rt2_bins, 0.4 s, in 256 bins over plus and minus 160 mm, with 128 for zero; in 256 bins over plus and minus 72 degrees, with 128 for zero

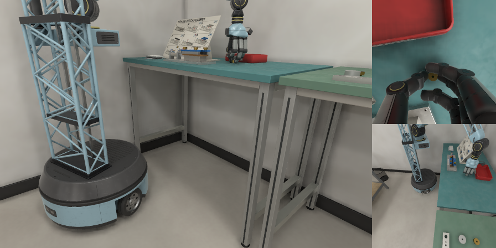R 473 -669 876, 0 0 -100, -62 -78 0, 20, tips 0 -25 179, 30 -9 161, 0 18 178, -30 -17 149. Base. Camera -734 -1065 951, 81 47 -35, 50 -86 1

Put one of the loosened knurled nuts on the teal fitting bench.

0 128 128 128 128 128 128 171 128 118 128 128 128 128 128 140 130 128 128 128 128 128 128
